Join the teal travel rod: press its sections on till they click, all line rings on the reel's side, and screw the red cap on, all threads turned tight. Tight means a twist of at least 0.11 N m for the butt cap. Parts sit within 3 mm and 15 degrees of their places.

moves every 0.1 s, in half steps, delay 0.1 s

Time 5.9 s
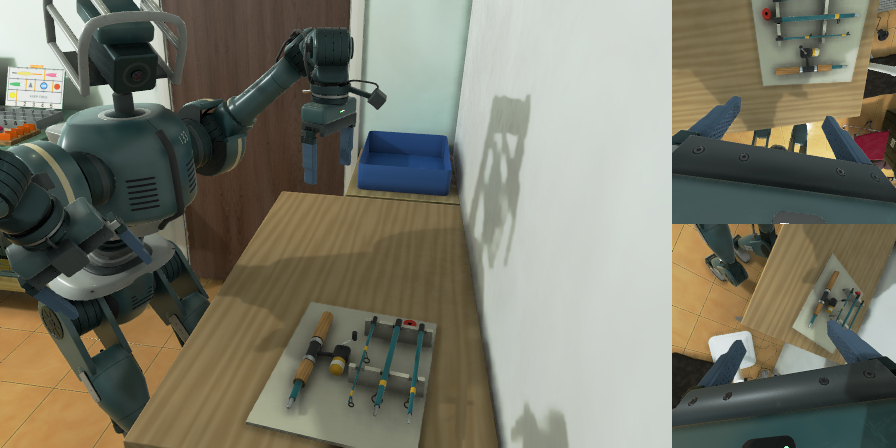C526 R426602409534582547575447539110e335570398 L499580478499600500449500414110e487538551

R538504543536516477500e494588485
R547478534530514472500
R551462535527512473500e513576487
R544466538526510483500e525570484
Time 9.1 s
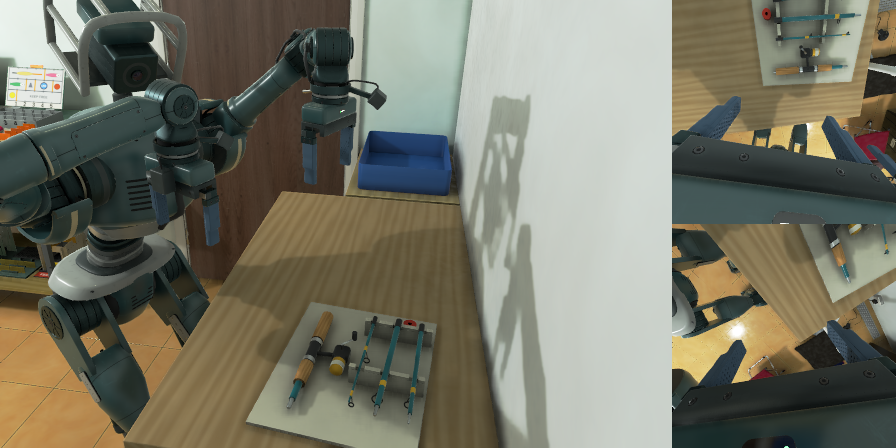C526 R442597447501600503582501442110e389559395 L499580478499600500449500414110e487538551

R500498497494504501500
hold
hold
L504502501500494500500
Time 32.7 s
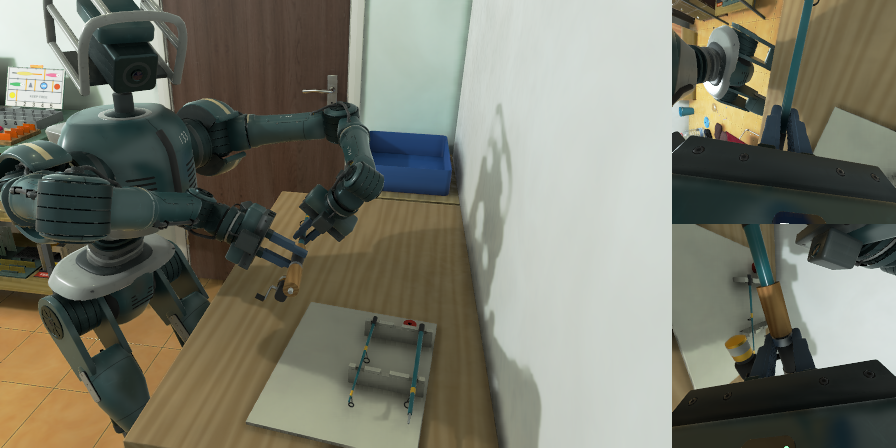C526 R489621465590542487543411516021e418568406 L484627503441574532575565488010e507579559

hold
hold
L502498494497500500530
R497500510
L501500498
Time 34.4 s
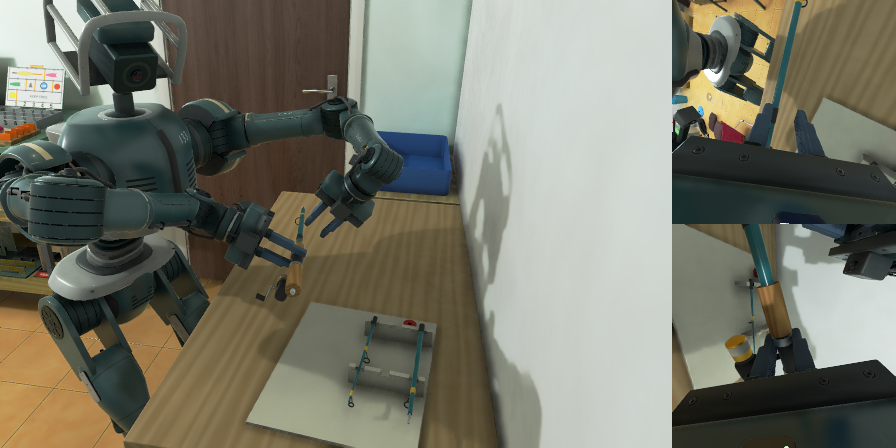C526 R489620463590542490543411515021e416568404 L496616497443579523581558504030e506574556

R494488452498502503500 L543488488513450477500
R495486442499502504500e440482470 L541496489517442475500e494472513
R493484431499502504500e429484467 L540502491520438475500
R494480424498504503500e425490466 L539506493523438475500
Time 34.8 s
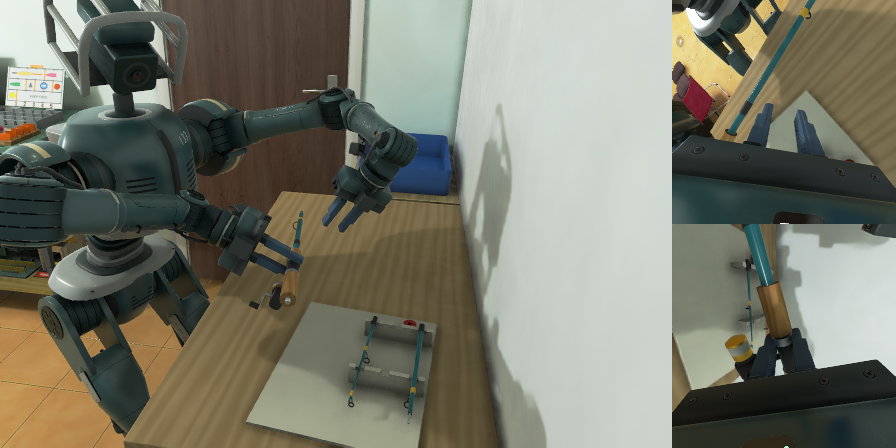C526 R488617449589545488546413515021e403565397 L505616495450586511579540547030e504569558

R494480421498504503500e424492470 L541510494526438477500
R494480421499504504500e423490478 L538512494528438481500
R492482423499504504500e428494481 L535516494528438487500
R492482423499502504500e432496487 L535520494529438490500
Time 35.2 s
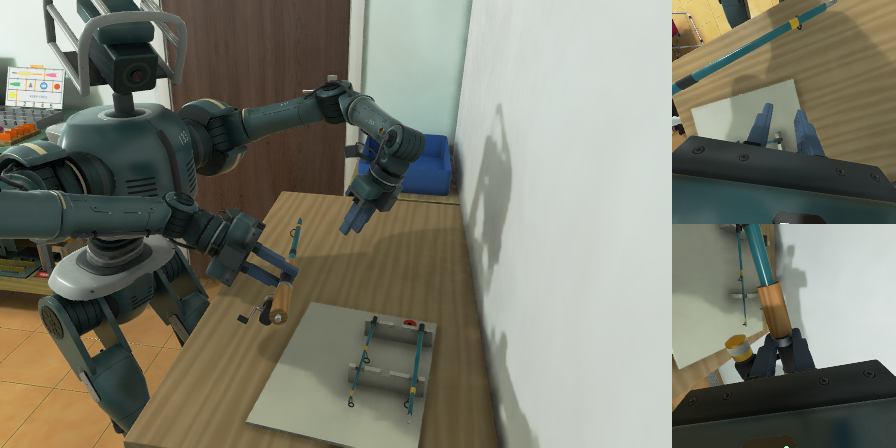C526 R486614434587547486549414515021e387564392 L512618494456590508555519581030e503566556

R492482423499502504500e437506489 L536524490526436493500
R494480424498504503500e443516488 L536528487521434496500
R494480424498504503500 L535530484514434498500
R494480421499504504500 L535534482510432500500
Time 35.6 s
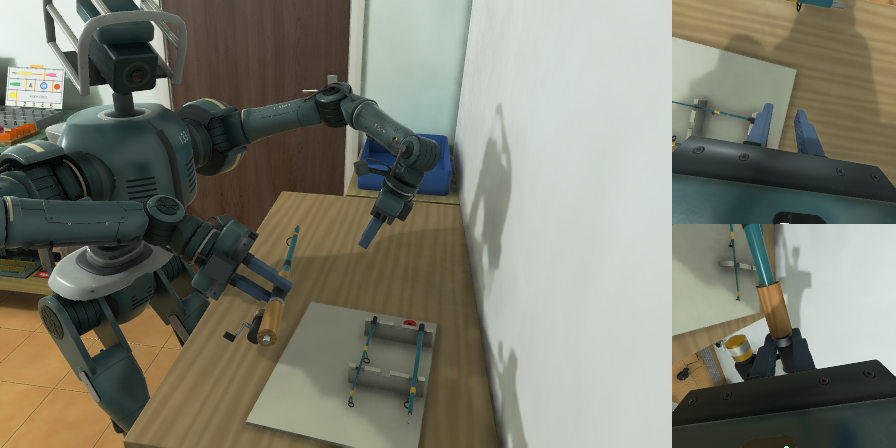C526 R485610416585550484552416515021e374566389 L520624491456590502510503599030e504568553

R492480423499502504500 L537536479506430499500
R494482427496502505500e467512497 L540538473501430498500
R494484434498502503500 L543538468500430500500
R495486442499502504500 L544538463500428500500
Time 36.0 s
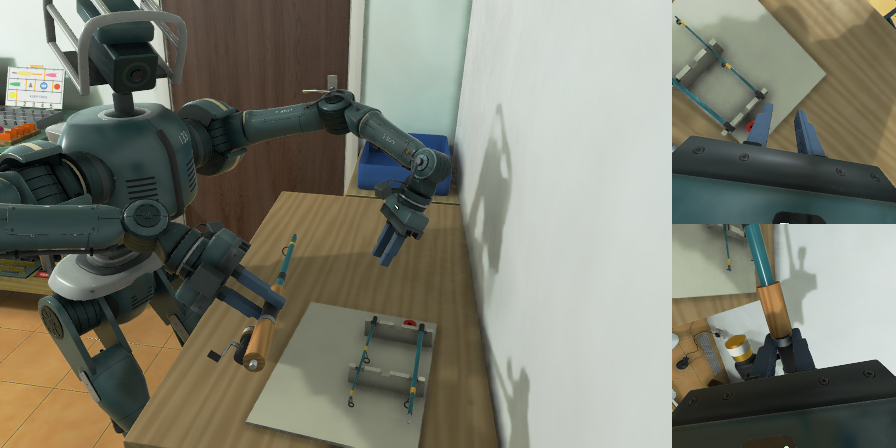C526 R483606400583553482555418514021e366568389 L529632485460590482458500591030e505572553

R496488456 L545538459500430500500
R498492470499502502500 L548538456500430497500
R498494483 L548536452500432497500
R499496494 L548532452498436499500
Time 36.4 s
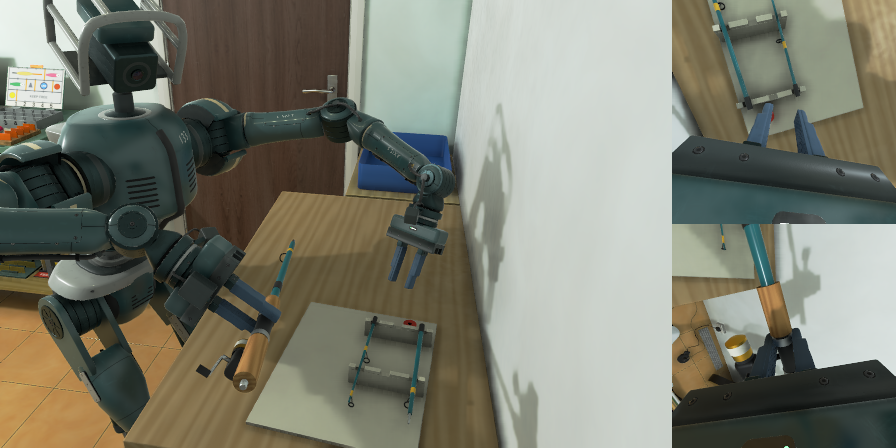C526 R483605393582554481557419514021e364568389 L539641475475590464418500557030e505576551

L542528457500444500500
R500498500 L533522465500456500500
L523514475498470499500
L515508484498482499500
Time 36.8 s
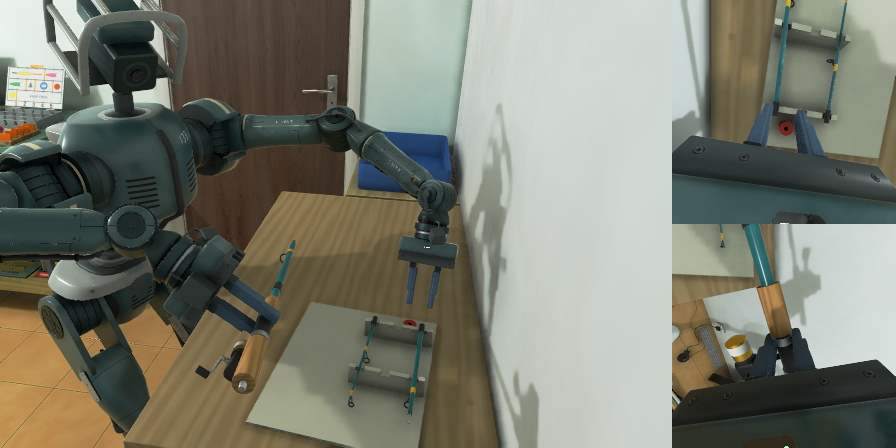C526 R483605392582554481556419514021e364568389 L547646467489590458403499524030e505579545

L508502493500492500500
hold
hold
L498502499501500498497
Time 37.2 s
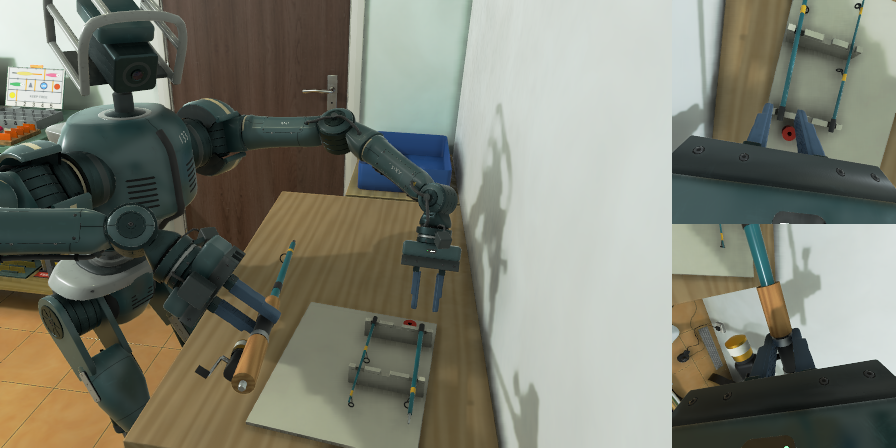C526 R483605392582554481556419514021e364568389 L548646466490590458402499522030e505580544

L498508496
L496516492
L496528486498502499500
L493538479
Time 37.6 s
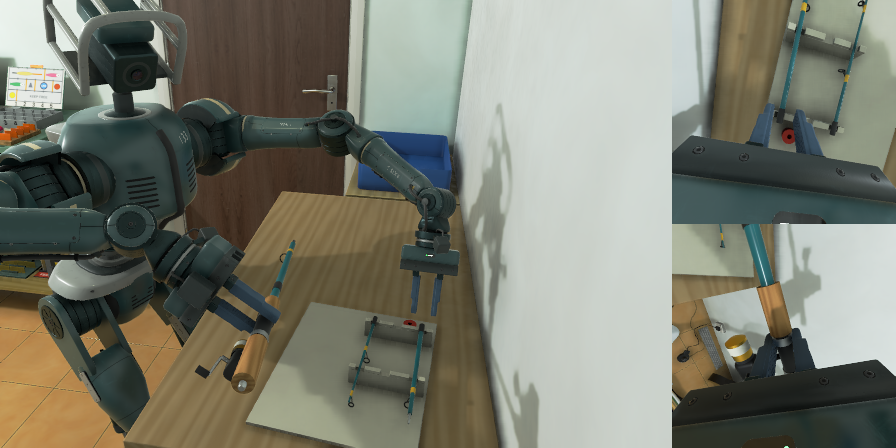C526 R483605392582554481556419514021e364568389 L547651464490590458403500522027e504582542

L495544478
L493544479
L494538482
L497530485
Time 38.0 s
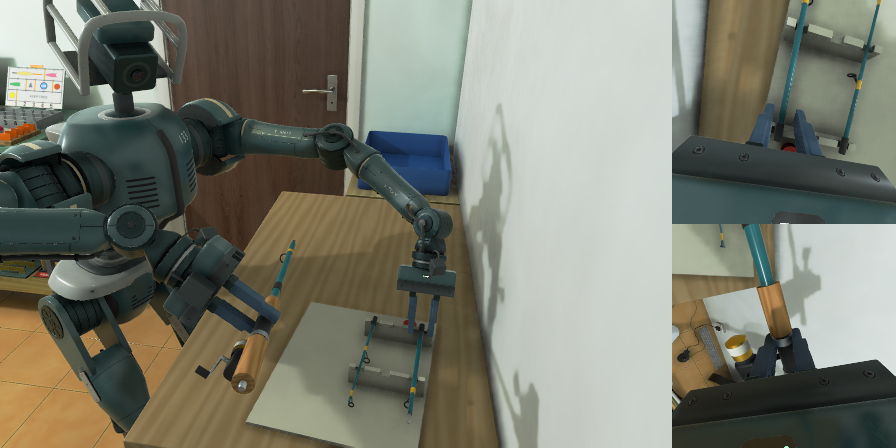C526 R483605392582554481556419514021e364568389 L546660460490590458403500522027e503588537

L499518492
L498510496
hold
hold
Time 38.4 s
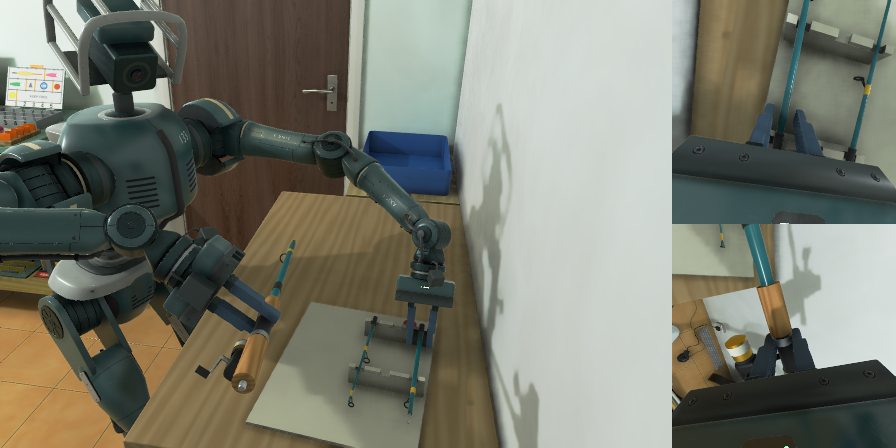C526 R483605392582554481556419514021e364568389 L546662459491590458403500522027e502591535

L500500500501500498473
hold
L500500500500500500500
hold
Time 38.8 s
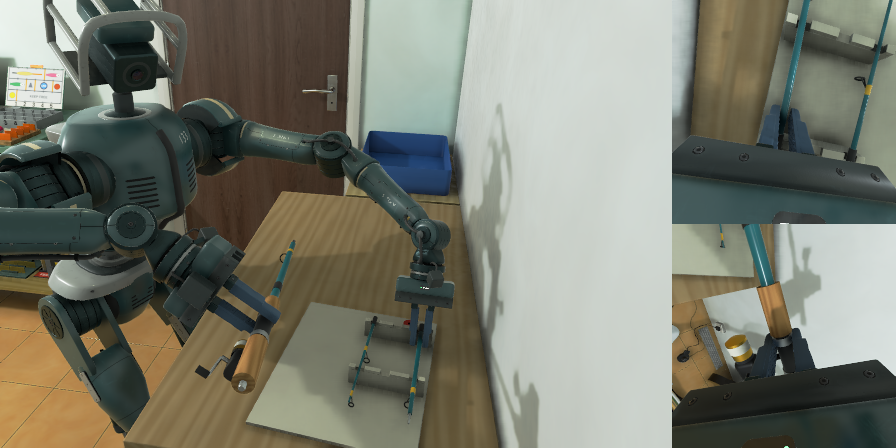C526 R483605392582554481556419514021e364568389 L546662459491590458403501522009e502591535

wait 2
L498498499
L498492499
L498482499
L500466500
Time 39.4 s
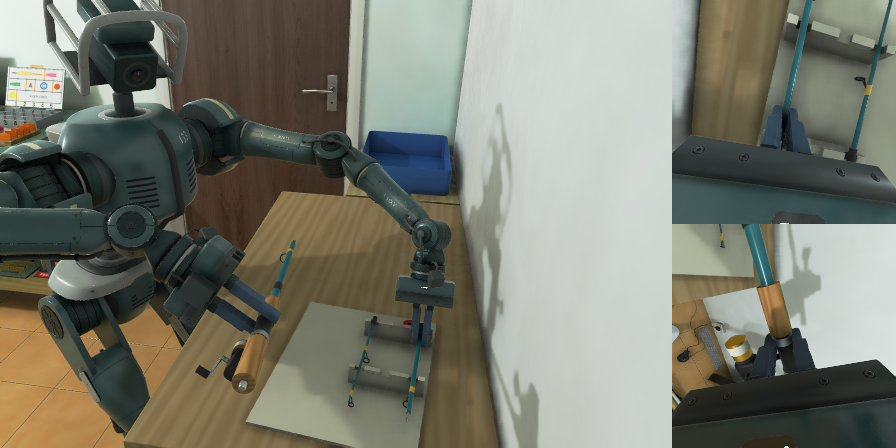C526 R483605392582554481556419514021e364568389 L546661458491590458403501522008e502589535

L502454501
L500450503
L499454502e499466504
L500464500
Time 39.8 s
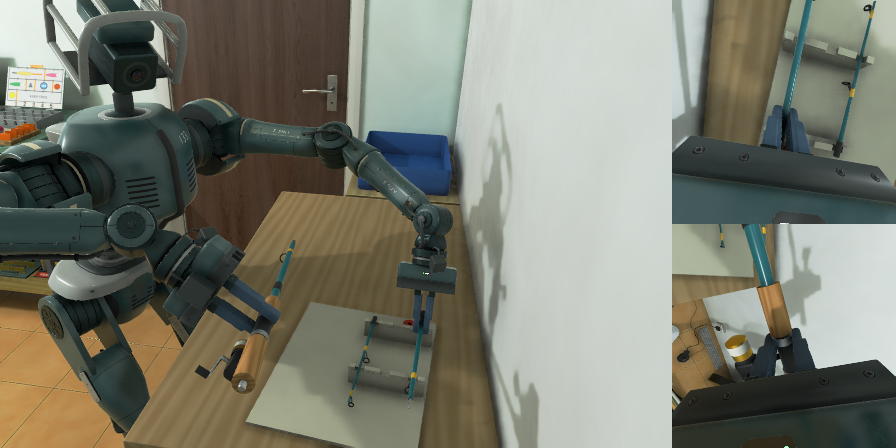C526 R483605392582554481556419514021e364568389 L546651459491590458403501522008e503583536

L500476500
L500488500
hold
hold
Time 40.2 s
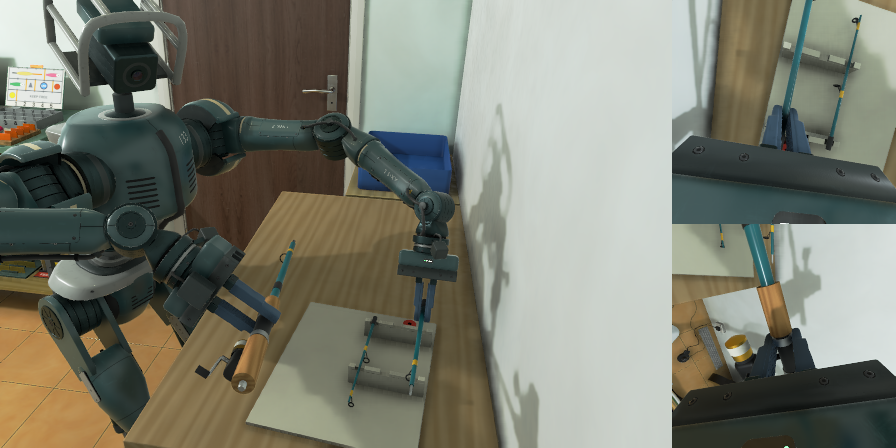C526 R483605392582554481556419514021e364568389 L546647459491590458403501522008e503581536

hold
L495500509500506500500
L492500519500514500500
L487500533500524500500
L481500546500536500500
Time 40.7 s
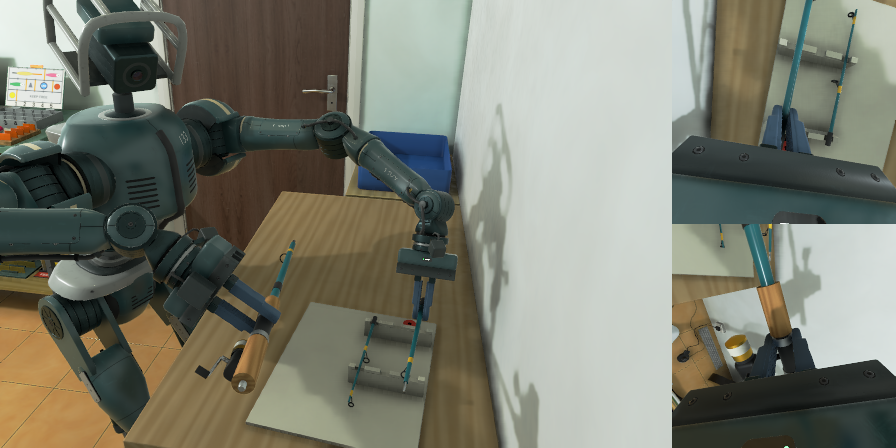C526 R483605392582554481556419514021e364568389 L544647462487590459405501532008e504580540

L476498560502548501500
L471498572502556501500
L471498579500564503500
L471498582500568503500
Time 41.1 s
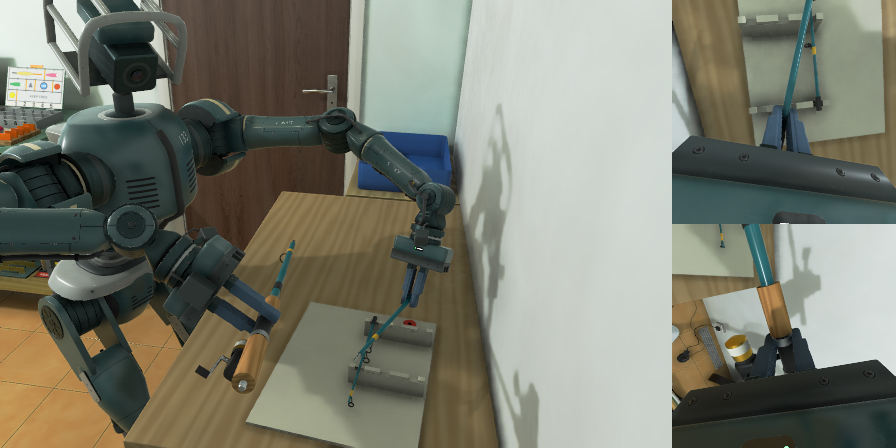C526 R483605392582554481556419514021e364568389 L538646477471590468426501568008e506580549

L471498579502570501500
L472494575502570501500
L473492570502572501500
L474494566500570500500
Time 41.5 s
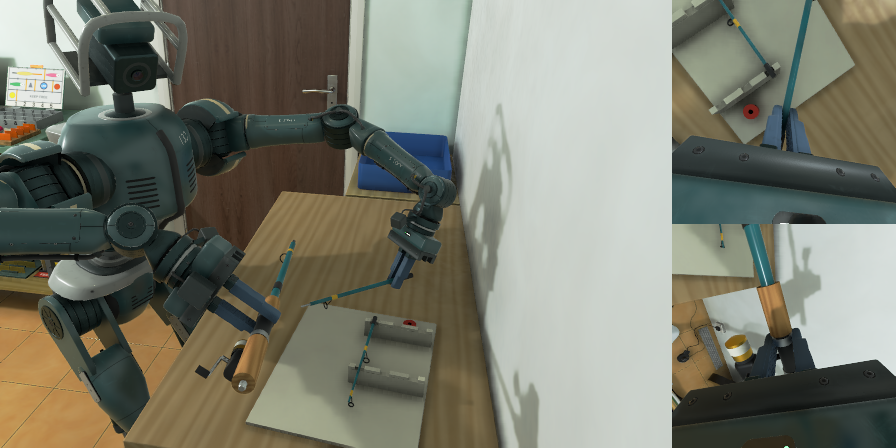C526 R483605392582554481556419514021e364568389 L533646492460590485465500594008e506579555

L477492558497568500500
R500500503 L478490554494568501500e499482517
R501502508498500499500 L475490544490568500500
R503502512498498496500 L475488539486568502500
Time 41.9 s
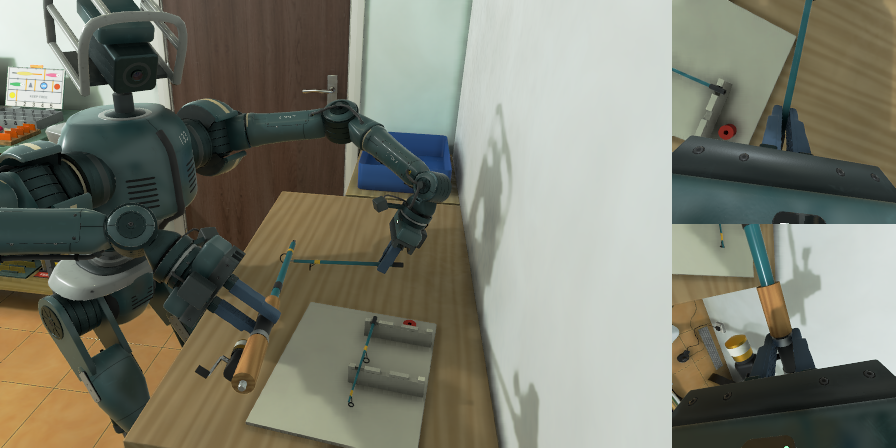C526 R483605393582554481556419514021e364568389 L528644505457590504517504599008e506576560

R505502517499498494500 L474488533481566505500
R507504521501500493500 L470486528478564508500
R509506525499498492500 L468484521477564510500
R507506526499498492500 L466484517477564513500
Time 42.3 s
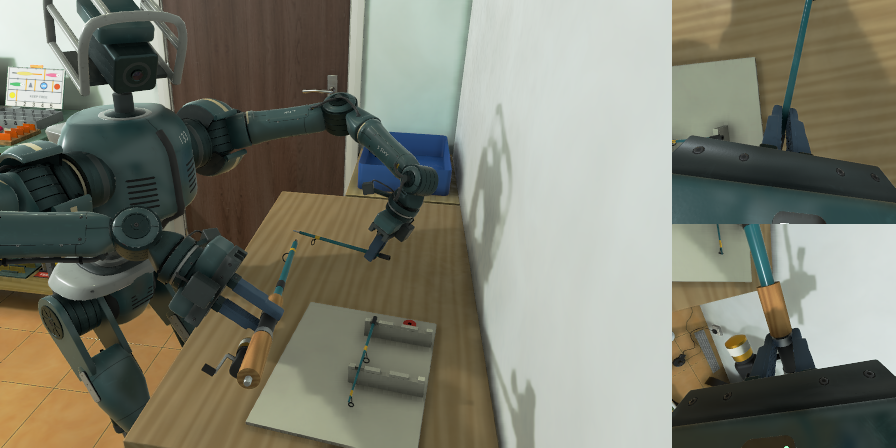C526 R484606397585550482553416514021e365570388 L521641511458590511561519577008e506575568

R507506526499498492500 L463482511476562517500
R509506527499498492500 L458480508480562519500
R509506527499498492500 L452478503483562522500
R509506525501498493500 L447476499484560523500e500496490
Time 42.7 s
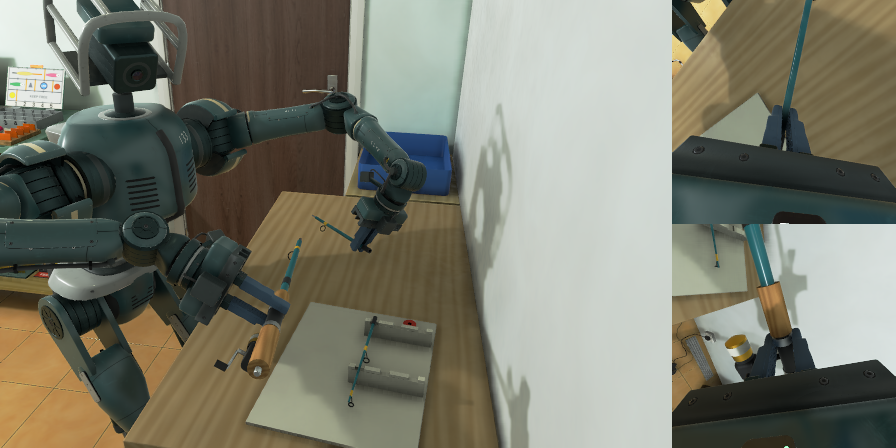C526 R486608403588544483547413516021e368573388 L513637514454587518585538536008e506576570

R507506521501498493500 L445476495486554524500e501494483
R504504518501500493500 L446474491489546524500
R503502515499500494500 L451476492491536521500
R504502511 L458480492494526518500
